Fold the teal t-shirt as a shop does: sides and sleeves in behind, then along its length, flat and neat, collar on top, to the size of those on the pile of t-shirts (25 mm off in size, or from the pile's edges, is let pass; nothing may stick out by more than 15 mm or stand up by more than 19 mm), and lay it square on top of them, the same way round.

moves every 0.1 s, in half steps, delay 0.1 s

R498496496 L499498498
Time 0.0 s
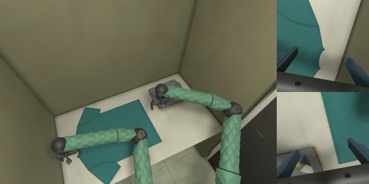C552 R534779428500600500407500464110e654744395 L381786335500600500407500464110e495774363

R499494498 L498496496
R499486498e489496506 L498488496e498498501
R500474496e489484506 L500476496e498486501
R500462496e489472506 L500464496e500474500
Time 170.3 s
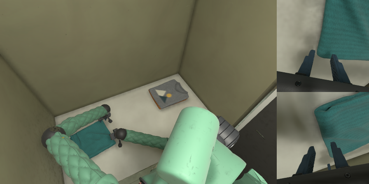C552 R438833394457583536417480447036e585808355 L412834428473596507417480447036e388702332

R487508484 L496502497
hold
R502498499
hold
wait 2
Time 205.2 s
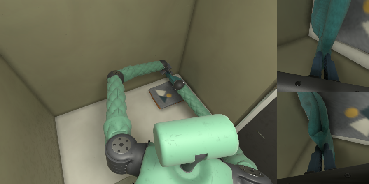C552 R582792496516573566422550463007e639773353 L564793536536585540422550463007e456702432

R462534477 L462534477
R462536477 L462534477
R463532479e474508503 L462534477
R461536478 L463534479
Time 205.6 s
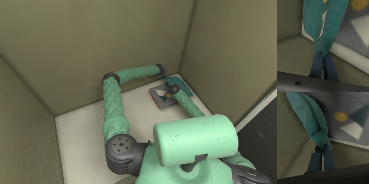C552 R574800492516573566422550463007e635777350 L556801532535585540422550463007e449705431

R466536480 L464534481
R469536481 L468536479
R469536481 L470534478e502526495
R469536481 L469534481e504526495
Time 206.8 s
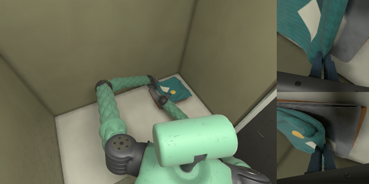C552 R554825482516573566422550463007e621786344 L535826523536585540422550463007e436716424

R484528488 L486526487
R485526490 L487524489e518522499
R488524491 L487522489
R491520491 L490520490
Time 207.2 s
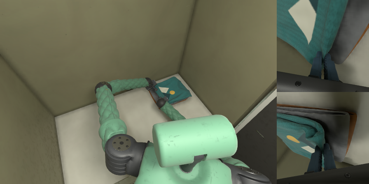C552 R550832481516573566422550463007e618788343 L532833521536585540422550463007e435719423

R493520492 L492520490
R494510494 L496510493
hold
hold
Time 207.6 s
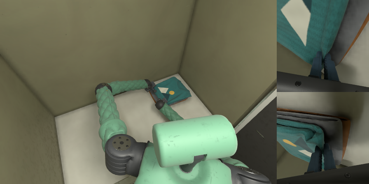C552 R548835480516573566422550463007e616789342 L530836520536585540422550463007e435721422

L502496495
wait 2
R504496498
hold
R504496498
hold
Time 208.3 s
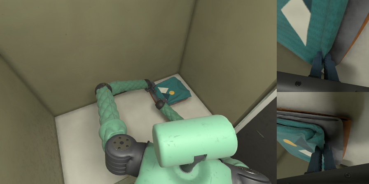C552 R549835480516573566422550463007e616789342 L530836520536585540422550463007e435721422

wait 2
R498498496 L497498495
R494500494501500497500 L493500492502500499500
R491502491503500496500 L490500490503500496500
R489502492503500496500 L490500490
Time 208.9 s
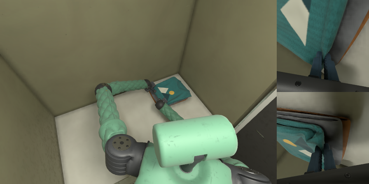C552 R548836480516573566422551463007e616789342 L530837520536584540422551463007e434721421

R489502492501500497500 L490502490501500497500
R491502491501500497500 L492502489501500497500
R491502491501500497500 L490502490501500497500
R491502491501500497500 L492502490501500497500
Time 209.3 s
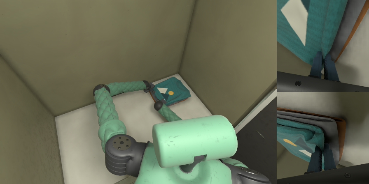C552 R546836479518572567423553464007e614789341 L527838519538583541423553464007e431722420

R494502494502500499500
L499498494
L499498494501500502500
hold
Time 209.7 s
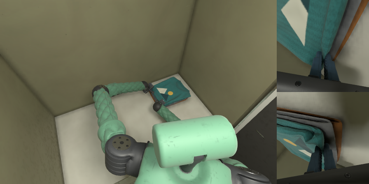C552 R545837478519571568424555465007e613790341 L526838518540582541424555464007e430723419

hold
hold
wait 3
R500494496e494490515 L499492494
R497490495 L497488495
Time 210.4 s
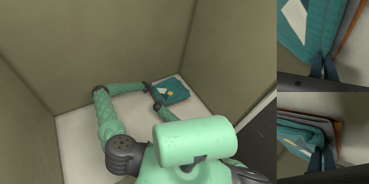C552 R545837478519571568424555465007e613790341 L526838518540582542424555465007e429723419

R498490496 L497490495
hold
hold
hold
hold
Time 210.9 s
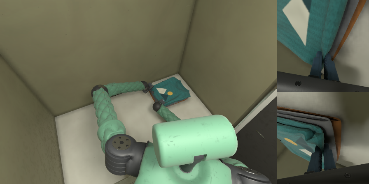C552 R544836478519571568424555464007e614789342 L525837518540582541424555464007e429722419

hold
R501496497500500500521 L502496495500500500521
hold
L499496494
R501496497
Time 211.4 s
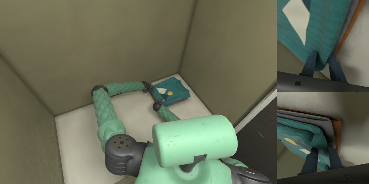C552 R544836478519571568424555464028e614789342 L525837518540582541424555464028e429722419

R500496496
R498496496 L502494495
R494494494 L495492491
R486492492 L487490489499500503500
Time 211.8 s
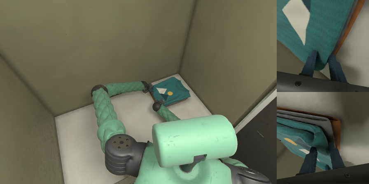C552 R544836477519571568424555464028e613789342 L525837518540582541424555464028e428722419

R478490485499500503500 L481490486
R470488482498500505500 L477486483497500504500e496492502
R472486481497500506500 L471486480498500505500e495492503
R475484484 L472482481498500505500e491490500
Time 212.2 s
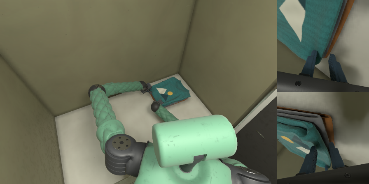C552 R538834475517572567423552464028e611790341 L520835516538583540423553464028e424720418

R482480487497500506500 L475480479497500506500
R486476487495500507500 L478472485496502509500
R495468487495500507500 L478466485495506512500
R499464482494502506500 L480462484493508513500
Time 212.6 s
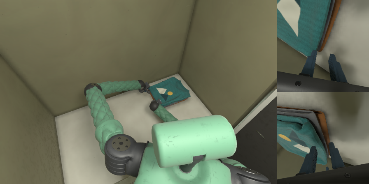C552 R535830472514575565421548462028e610791340 L514831513534586538420548464028e419715417

R501458481492502507500 L481454486493510513500
R503456480490502508500 L482450487492512514500
R506462478490504508500 L487450489492514514500e509470513
R506468478490504508500 L491452491493514513500
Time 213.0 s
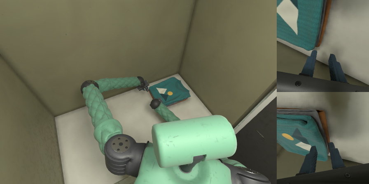C552 R535822469511579560418542461028e611791340 L510822511528591532413538468028e415708417

R508476482491502505500 L496454493493514513500
R512482484491502505500 L499458494495514512500
R512488484491502505500 L503460496494514510500
R515488485494502506500 L501460497494514510500
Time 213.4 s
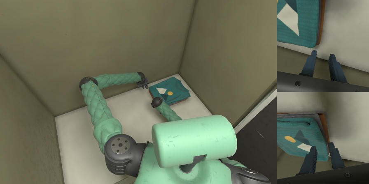C552 R536819466509583555416536460028e612791339 L509815510524594526408530475028e415701419

R516488487494502506500e507494508 L503458494496514509500
R520488487493502504500 L502460492497514511500
R521486488491500505500 L505460493497514511500e521484514
R524488489491500505500 L507462492496516509500e525484516
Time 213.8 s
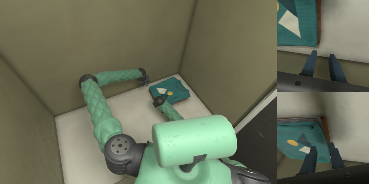C552 R540816463507586550414530459028e614791338 L509806509519596520404522485028e415697420

R526490490491502505500 L507462492496516509500
R527490492493502504500 L506462490494516510500
R530490493493502504500 L506462490494518510500
R535490492493502504500 L508460489496520509500
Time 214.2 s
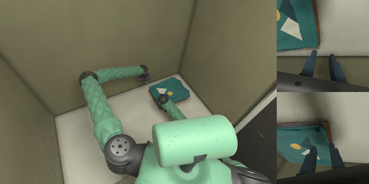C552 R545815462504589545413525459028e617791337 L510799508514598515401515496028e417692421

R537492493493502504500 L509462488496520509500
R537492493493500504500 L510464490496520509500
R541492496493500504500 L512464489496520509500
R542492497493500504500 L511464487497520506500
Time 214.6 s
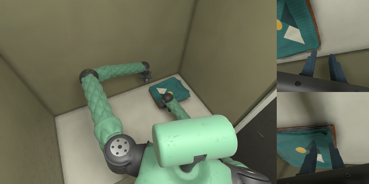C552 R552814461502591540412520458028e621791336 L512792506510599510401509510028e418688422

R545492498493502504500 L513464486497520506500e527488515
R545492498493502504500 L511464487495520507500
R549492498493500504500 L514462488495522507500
R553492501493500504500 L516464487497524506500
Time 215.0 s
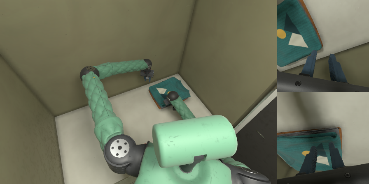C552 R562813460499593536411515458028e626791335 L514785504506600506403504525028e420684424

R553494501492502502500 L517466486497524506500
R555494500492502502500 L517468486497524506500
R558494502492500502500 L520468487496524505500
R558496502493500504500 L520468487496524505500
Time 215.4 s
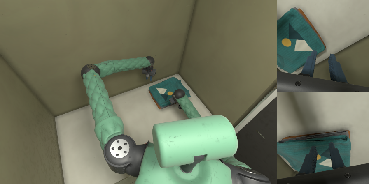C552 R572812461498595531410512458028e631789335 L517779502503600503408501540028e422681425

R562494505495500503500 L522466486497526504500
R564496504494500501500 L522468486497526504500e530490513
R551496502 L517474489497520504500
R527498499 L510484492
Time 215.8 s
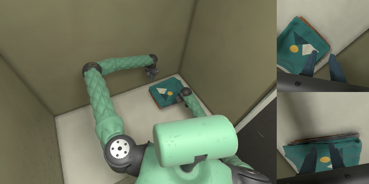C552 R584812462496596526410508457028e638787335 L521773500501600501417500556028e424678426

hold
hold
hold
hold
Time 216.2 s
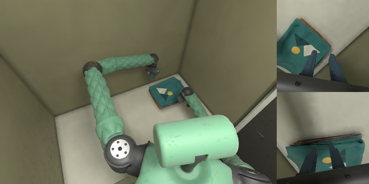C552 R587812462496597526410508457028e639786334 L522772499500600500420500559028e425676426

L503496496500502500500
R503498496498500501500 L507496496
R503498496
hold
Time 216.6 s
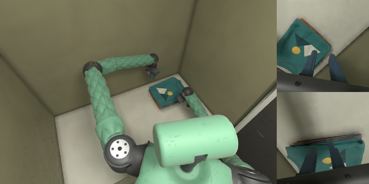C552 R587812462496597525410507457028e639786334 L523772499500600500420500560028e425677426

hold
R501478497500500500540 L496488489502506499540
R498458496500500500540 L491480480501514497540
R498446496500500500540 L487474477503518496540
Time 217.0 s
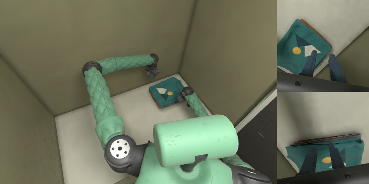C552 R587809462496597525410507457031e639786335 L522771498500600500422500563028e425676426

R498450496500500500540 L487476477503518496540
R499448498500500500540 L487476477501518497540
R499452498500500500528 L488478479502518499537
R497450499 L490478478504518498500
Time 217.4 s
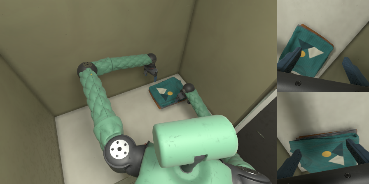C552 R587799462496597525410507457110e640784338 L519766494503600501431501572104e418675423

R498452496 L490476478503516496500
R498450496499500498500 L487476477501516497500e490496494
R498450496 L487476477501518497500e490494494
R496450497 L489476476504518498500
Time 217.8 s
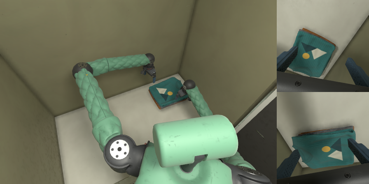C552 R586791462496597524410507457110e640782341 L517763491505600502439501579110e412673420

R498450496 L487476477504518498500
R497450495 L489476476502518499500
R498454496498500501500 L490478478501516497500
R499470498 L496484484
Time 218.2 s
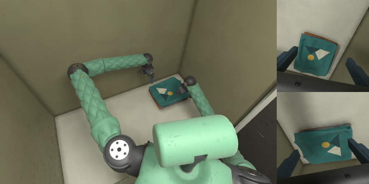C552 R585780462497597524410508457110e640779345 L514758486507600504452500588110e407671417

L499492494500504500500
L501496497
hold
hold
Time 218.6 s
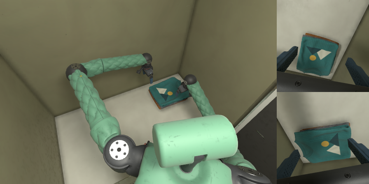C552 R585777462496597523410507457110e639778347 L513757485508600503455500589110e405671416

hold
R500496496
R500496496 L500496496
hold
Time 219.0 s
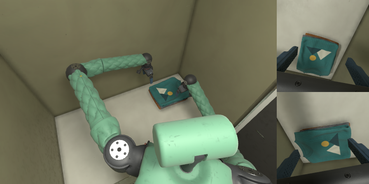C552 R585777462496597523410507457110e639778347 L513757485508600503454500589110e405671416

hold
hold
R497506499500500500460 L509514509500488500460
R491514500500500500460 L515532519500476500460
R488520502498500501460 L518542524499472503460
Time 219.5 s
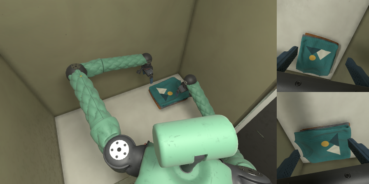C552 R585778462496597523410507457110e639778347 L513758486508600504452501587110e406671416

R488522502498500501460 L517540527499472503460e548522529
R488522502497500499462 L517540527501470502460e549522528
R488522502 L516538525500472500476e546522525
R487520501 L514538522500472500500
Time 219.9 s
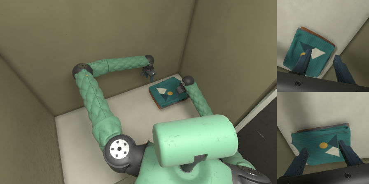C552 R582783463496598522410506457070e637779347 L517767492506600504434500575040e413675420

R487520501498500501500 L515536524501472502500
R488520502 L515538524501472502500
R489522504498502501500 L515538524500474500500
R489524504497502499500 L513538523500472500500
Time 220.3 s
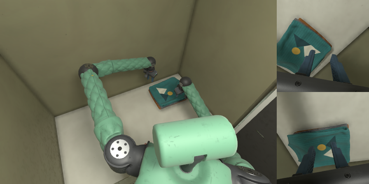C552 R579788464496598520410506457036e634780347 L520776497504600505420500560036e420679424

R486524503497500499500 L515536524503472501500
R486524503 L514538522503474501500e553532521
R488524502498500501500 L514538522500474500500e554532520
R487524505 L513536523500474500500e554534519
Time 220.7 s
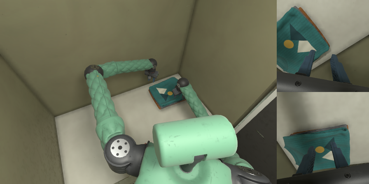C552 R576794465497598519410505457036e632781348 L523785503503600506410500544036e427684427

R487524505498500501500 L512536521501474502500e553536517
R486524503497500499500 L512538521501474502500e554536516
R486524503496500500500 L511536524502474499500e554538516
R485524506 L513536523502474499500
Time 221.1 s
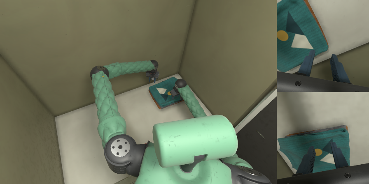C552 R573800467497599517410504457036e629781348 L525794508501600506403500525036e434689429

R485528506497500499500 L511538524500472500500
R482528505497500499500 L513536525501470502500
R481530506496500500500 L510538526503468501500
R482530508496500500500 L512538526502468499500
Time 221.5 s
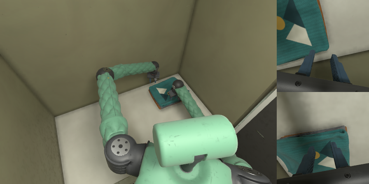C552 R570805468497599514410503457036e625781350 L527801513500600506400500508036e442694431

R480530509496500500500 L510538526502468499500
R480530509496500500500 L512538526501470502500e577544508
R482530508 L509536525501470502500e575542504
R483528507497500499500 L510534522502472499500e574546505
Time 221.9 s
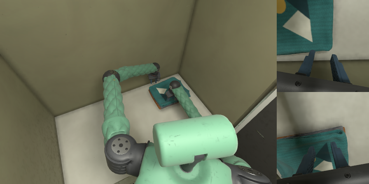C552 R565813471497599510410501457036e620781352 L529812520498600506402500482036e451701432

R483530507496500500500 L509536520502474499500
R486528508 L508530518503478501500
R489528504497500499500 L507532512503482501500
R492526502 L504528507503488501500
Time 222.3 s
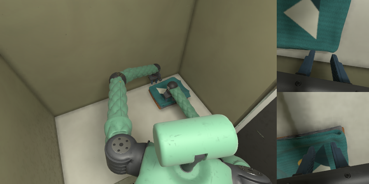C552 R561820473497600508410500457036e616780354 L531820525498600506407500464036e461707432

R494524501 L504526503500492500500
R499522498 L500524500
R501522497 L501522497
R502520499 L503520496
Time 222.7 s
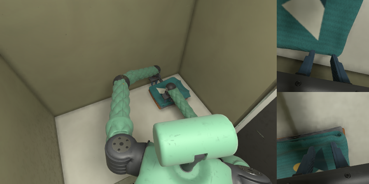C552 R560826474497600507410500457036e614780354 L531827527497600505410500457036e466712431

R501520497 L503520496
R503520496 L501518497
R503520496 L501518497
R501518497 L501516497
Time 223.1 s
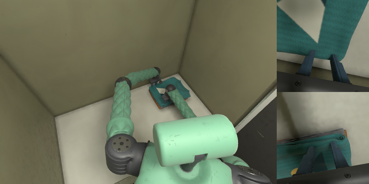C552 R560831474497600507410500457036e613781354 L532831527497600506410500457036e468716430

R501518497 L502514495
R501518497 L500514496
R501514497 L500512496
R501506497
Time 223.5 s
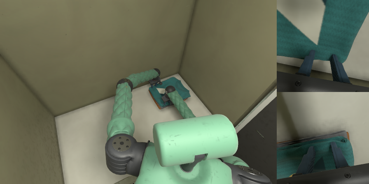C552 R560836474497600507410500457036e612781353 L532836527497600506409500457036e471719429

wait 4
R502498499
hold
R502498499
L501496497
